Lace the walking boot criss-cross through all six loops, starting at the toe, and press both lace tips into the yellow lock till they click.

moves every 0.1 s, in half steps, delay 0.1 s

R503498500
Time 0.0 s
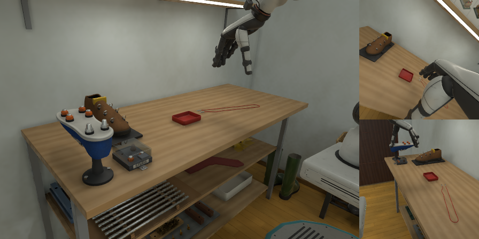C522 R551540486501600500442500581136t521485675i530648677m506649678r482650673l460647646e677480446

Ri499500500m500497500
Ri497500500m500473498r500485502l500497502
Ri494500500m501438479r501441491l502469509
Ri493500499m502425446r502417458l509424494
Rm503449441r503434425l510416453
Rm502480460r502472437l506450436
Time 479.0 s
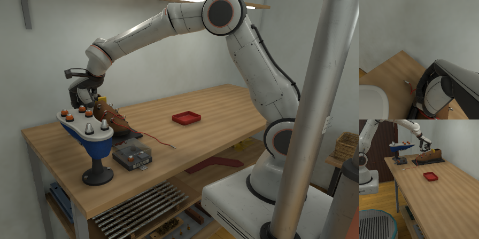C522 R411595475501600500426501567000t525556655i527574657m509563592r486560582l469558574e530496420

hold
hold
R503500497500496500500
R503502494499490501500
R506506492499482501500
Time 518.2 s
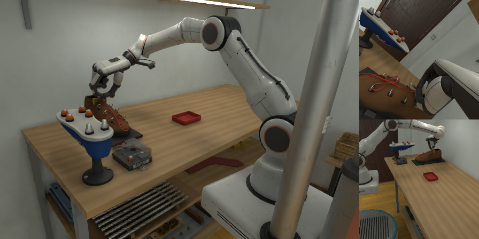C522 R423581495467594492429470437000t524556655i527573657m510564592r486560582l470559574e533509450

hold
hold
hold
hold
hold
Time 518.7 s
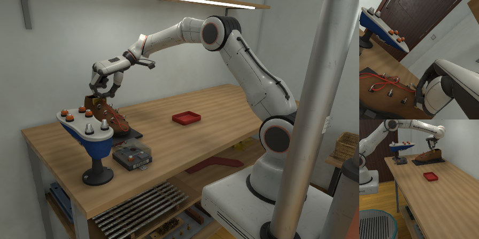C522 R423581495467594492429470437000t524556655i527573657m510564592r486560582l470559574e533509450

hold
R507500505499496499500
R509506510497492497500
R510510517494490497500
R512514522490488498500
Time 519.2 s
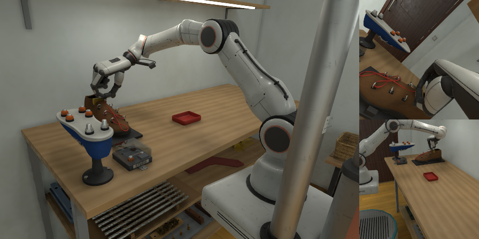C522 R424582497469594489432470434000t524556655i527573657m510564592r486560582l470559574e531514453

R519514526487488504500
R521514527483490508500
R521514527480494510500
R521518527481498512500
R521518527485502511500
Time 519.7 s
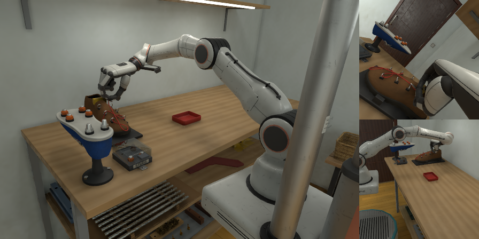C522 R429587504463588472440454435000t524556655i527573657m510564592r486560582l470559574e530528464

R520516525490506509500
R520520525496508504500
R521520527501510499500
R521522527508510490500
R524520527513508485500r500499501l500499501
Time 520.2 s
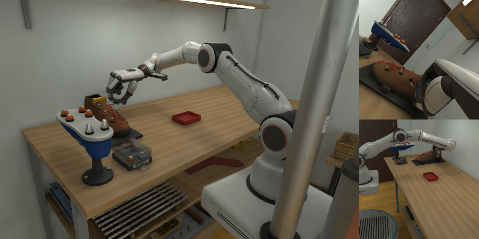C522 R434593511460588474435453440000t524556655i527573657m510564592r486560582l470559574e533529467

R529518525518504484500m499499501
R533516527519502483500
R538514530521498484500r499501499l501500500
R544510530522494485500m500500499l501501499
R545510532523492484500
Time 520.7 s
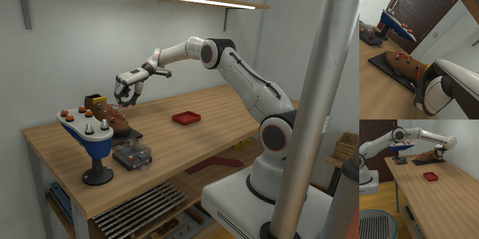C522 R444598520474596490430474434000t524556655i527573657m509563593r486560582l469558575e536525466

R542508529523492484500
R534506523518494487500
R526504517513496491500
R514504509
R506500500
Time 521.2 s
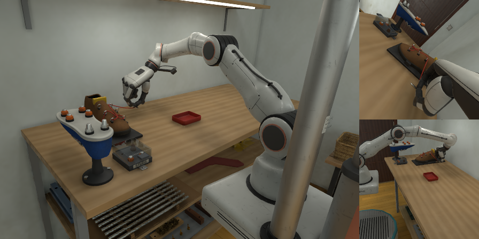C522 R452600527483599503432491428000t524556655i527573657m509563592r485560582l469559574e537523466

hold
hold
Rr500500499
hold
hold
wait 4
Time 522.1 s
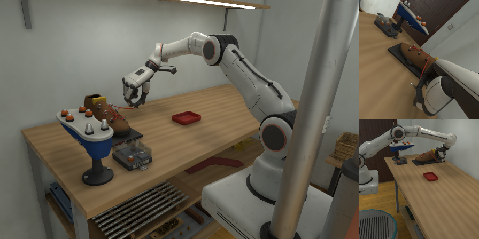C522 R452600527484599503432491428000t524556655i527573657m509563592r486560581l469559574e537523466

hold
hold
hold
hold
hold
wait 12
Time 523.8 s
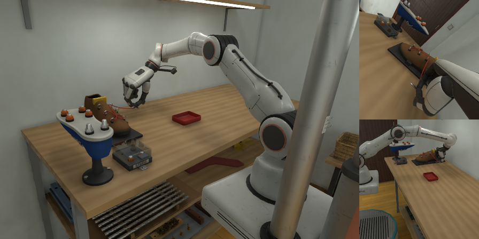C522 R452600527484599503432491428000t524556655i527573657m509563592r486560581l469559574e537523466

hold
hold
hold
hold
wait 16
R506498500501498499500
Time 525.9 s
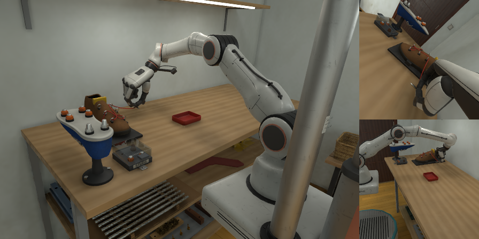C522 R452600527484599503432491428000t524556655i527573657m509563592r486560581l469559574e537523466

R508496500503496500500
R511496501503494500500
R516496499504494502500
R518496499504492502500
R520494501504490502500
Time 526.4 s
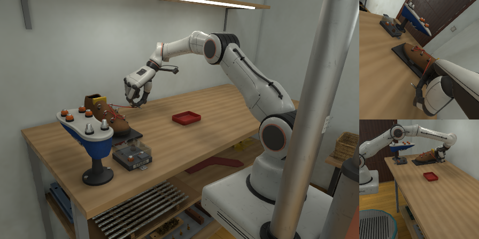C522 R455600527483598506436493424000t524556655i527573657m509563592r486560581l469559574e538521465

R520498501504490502500
R517496501504492502500
R511496501504494502500
R508496500503496500500
R507498499
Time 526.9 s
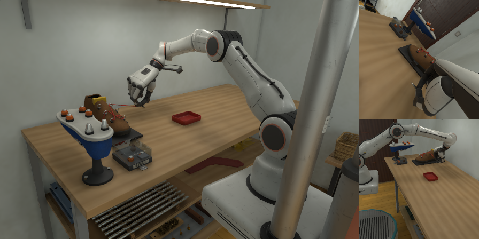C522 R459599528481598508441495419000t524556655i527573657m509563592r486560581l469559574e539519465

hold
hold
hold
hold
hold
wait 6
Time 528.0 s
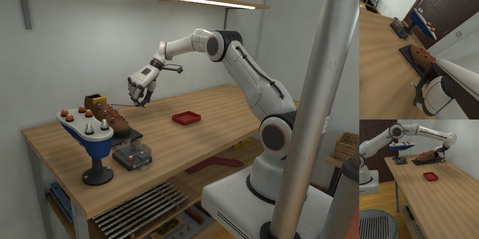C522 R459599528481598508441495419000t524556655i527573657m509563592r486560581l469559574e539519465

hold
hold
hold
hold
hold
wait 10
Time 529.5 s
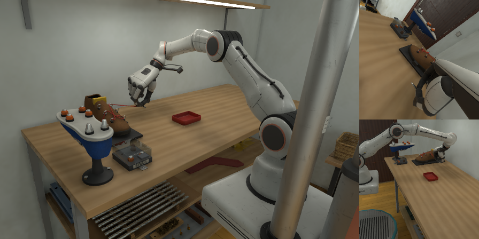C522 R459599528481598508441495419000t524556655i527573657m509563592r486560581l469559574e539519465

hold
hold
hold
hold
hold
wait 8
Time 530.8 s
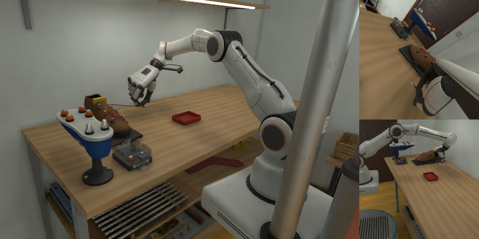C522 R459599528481598508441495419000t524556655i527573657m509563592r486560581l469559574e539519465

hold
hold
hold
hold
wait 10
R497496494497510500500
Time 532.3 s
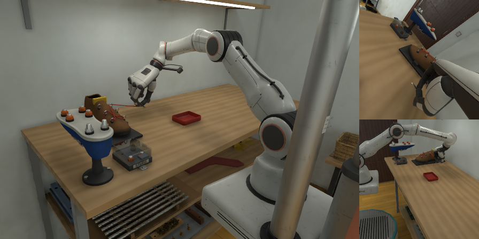C522 R459599528481598508441495419000t524556655i527573657m509563592r486560581l469559574e539519465

R494494487493522501500
R488490478491536502500
R484488474490546504500
R482486471487550504500
R482488471487550504500
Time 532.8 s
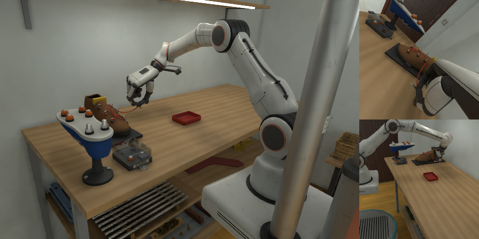C522 R455597522483598505417488445000t524556655i527573657m509563592r486560581l469559574e543508457

R482486471488548505500
R480484469488550505500
R476480468488550508500
R469476463488550511500
R466474463487550512500
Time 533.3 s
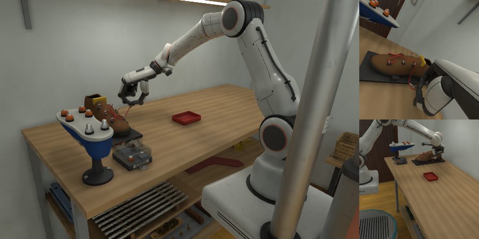C522 R448593514479598501403479491000t524556655i527573657m509563592r486560581l469559574e548496443

R465472461488548511500
R465474461491542511500
R464474463495534510500
R465480464503522506500
R463480466507510505500
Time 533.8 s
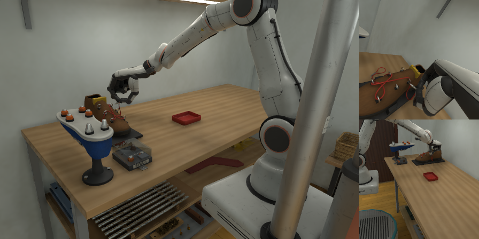C522 R437587504472596502407472526000t524556655i527573657m509563592r486560581l469559574e551489430

R466482469508502503500
R467484470510496502500
R470488473511484498500
R471492477512470492500r500500501
R475496482512458489500i501496498r500500501
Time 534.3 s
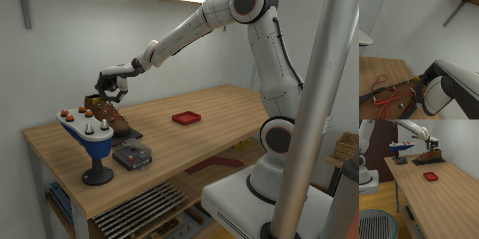C522 R428584497473596509405472513000t524556655i527573657m509563592r486560582l469559574e548490428

R478496482512452489500r500501500
R482498484512450489500i501497498r500500499
R487498485512452489500
R494500487513450494500
R503500489513450499500t500502499i500498499m500500501r500500501l500499501
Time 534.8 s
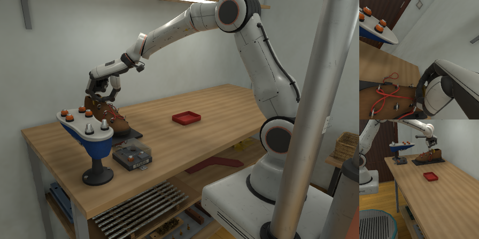C522 R423584493479597511407483466000t525556655i527573657m509563592r486560581l469559574e540496435

R512500492513450502500m500500502r500499502l501499502
R515498492514450504500i500499499m500500503r500499503l501499503
R516500494514452504500m500500503
R517502495513454502500t500501499r500500502
R520502501511460503500m500500502l500500501
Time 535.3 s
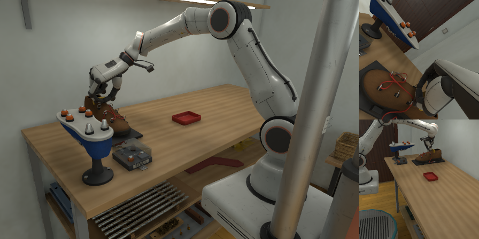C522 R425585491470595513433489426000t524556654i527574657m509562595r486559585l470557577e536501441

R524504505508466506500
R524502508505476506500
R520502507503484506500
hold
R504500502500498500500
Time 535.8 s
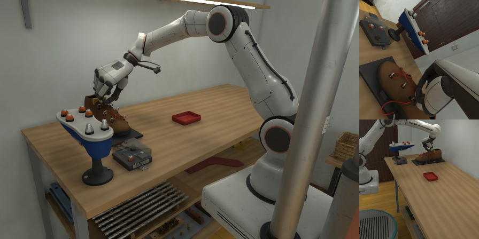C522 R429586492463592512450490414000t524556654i527574657m509562596r486559586l469557578e536502444

hold
Rt500502499
hold
hold
hold
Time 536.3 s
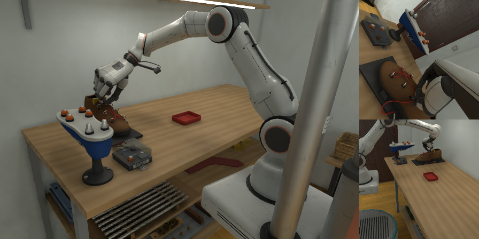C522 R429586492463592512450491414000t524556654i527574657m509562596r486559586l469557578e536503444

hold
hold
hold
hold
hold
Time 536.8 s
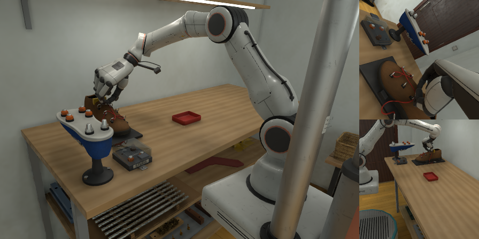C522 R429586492463592512450491414000t524556654i527574657m509562596r486559586l469557578e536503444

hold
hold
hold
hold
hold
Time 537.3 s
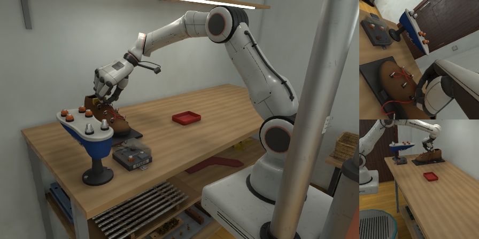C522 R429586492463592512450491414000t524556654i527574657m509562596r486559586l469557578e536503444

hold
hold
hold
hold
Ri500497499
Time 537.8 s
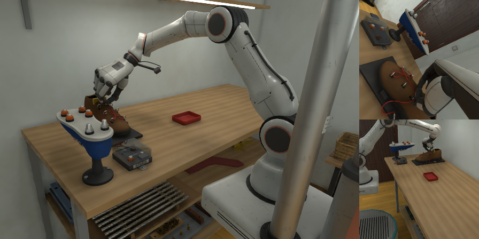C522 R429586492463592512450491414000t524556654i527574657m509562596r486559586l469557578e536503444

hold
hold
Ri501498499
hold
hold
Ri500498499
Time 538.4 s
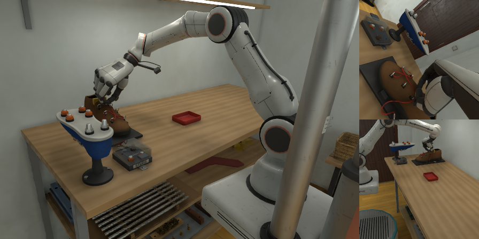C522 R429586492463592512450491414000t524556654i527574657m509562597r486559586l469557578e536503444

hold
hold
hold
hold
hold
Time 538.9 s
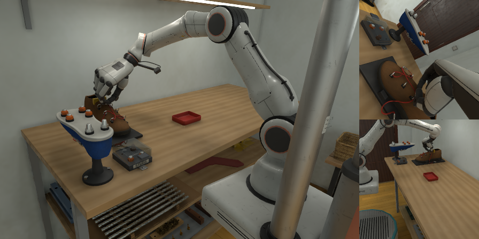C522 R429586492463592512450491414000t524556654i527574657m509562597r486559586l469557578e536503444

hold
hold
Ri500499499
hold
Rt500501499
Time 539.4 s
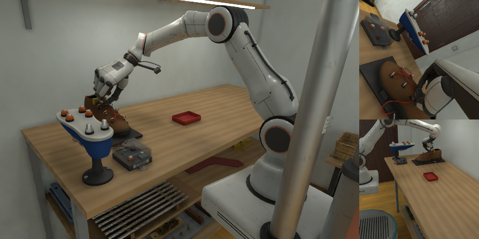C522 R429586492463592512450491414000t524556654i527574657m509562597r486559586l469557578e536503444

hold
hold
hold
hold
hold
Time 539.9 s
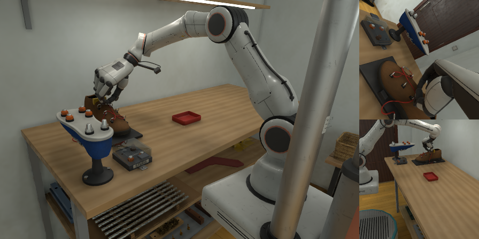C522 R429586492463592512450491414000t524556654i527574656m509562597r486559586l469557578e536503444

Ri500498499
hold
hold
Rt501502500
R503496500499502499500r500499500
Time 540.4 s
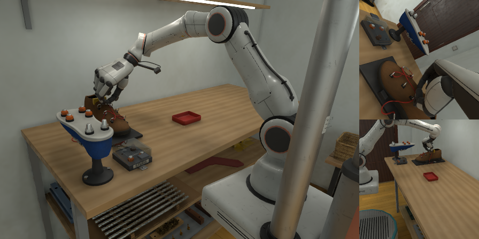C522 R429586492463592512450491414000t524556654i527574656m509562597r486559586l469557578e536503444

R506492503496508496500t500498500i500503500m500500503r500499502l501499502
R508486506492516491500t500494500i499509500r500498505l501498504
R511478512487526485500t500492500i499511500m500500503r500499507l501498504
R513476515482536484500m500500503r500498504l501499504
R517480519478542482500i499504500m500500503r500500503
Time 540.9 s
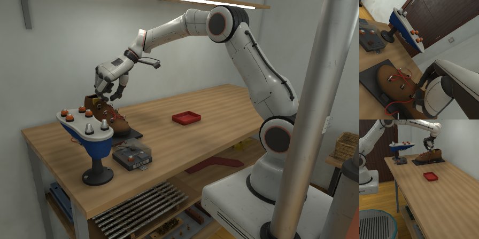C522 R432582495475596508433489426003t524549654i526585656m509562601r486557592l470555583e537502444

R522488521477546483500m500500503l500500502
R524498521475546487500m500500503
R526504520475546490500
R526506520474546489500m500500502
R524508521474546489500
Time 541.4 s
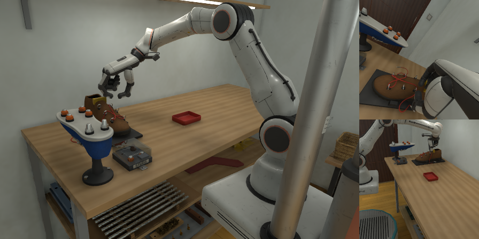C522 R438582499489599491407486466005t524548654i525587656m509562605r486557594l470555585e541500444

R527508521475546490500
R526508520475546490500
R525510515473546494500
R519514509473546500500
R515518505473546506500
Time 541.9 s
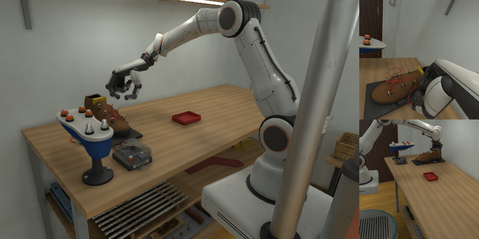C522 R444585503487594470401490512005t524548654i525587656m509562605r486557594l470555585e546498444

R514520501471544510500
R513522499473544511500
R511524498473544511500
R512524495473544511500
R512524495471546510500
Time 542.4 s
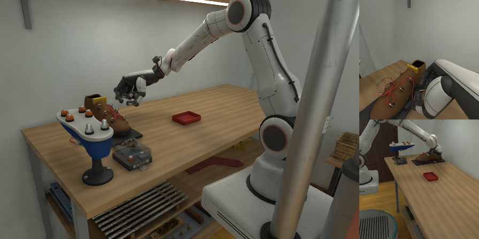C522 R446591502462581456417491555005t524548654i525587656m509562605r486557594l470555585e551494441

R510522493474544510500
R509524492476540509500
R505522490480532508500
R499520490487520506500
R495514491494510503500
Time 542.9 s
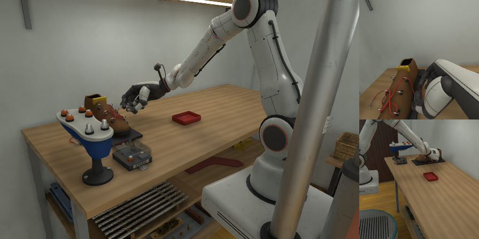C522 R446597500441568456440500580005t524548654i525587656m509562605r486557594l470555585e553492438

R495508494
hold
R501498499500500500500
hold
hold
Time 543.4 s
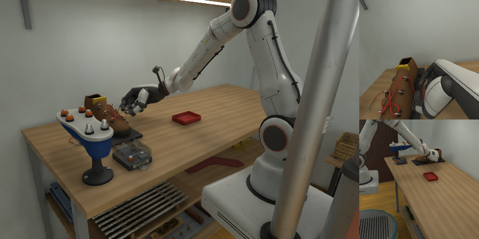C522 R445598500440567456442501581005t524548654i525587656m509562605r486557594l470555585e552492438

hold
hold
hold
hold
hold
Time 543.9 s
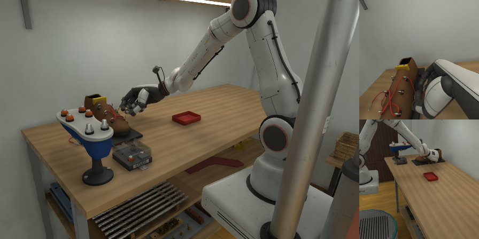C522 R445598500440567456442501581005t524548654i525587656m509562605r486557594l470555585e552492438

hold
hold
hold
hold
hold
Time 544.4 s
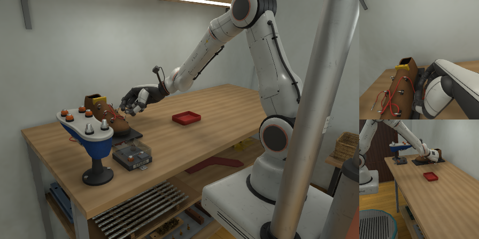C522 R445598500440567456441501581005t524548654i525587656m509562605r486557594l470555585e552492438

hold
hold
hold
hold
hold
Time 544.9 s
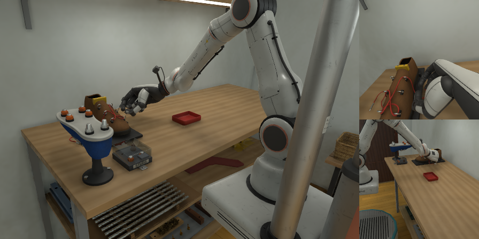C522 R445598500440567456441501581005t524548654i525587656m509562605r486557594l470555585e552492438

hold
hold
hold
hold
hold
